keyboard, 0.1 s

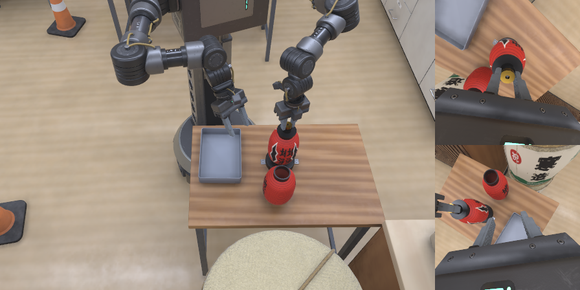R 58 979 773, 34 87 -37, -75 0 -66, 56. L 240 1045 835, 0 100 1, 93 0 36, 27. Base. Camera 2032, -1 81 58, 100 1 0

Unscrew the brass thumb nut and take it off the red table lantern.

L> z11
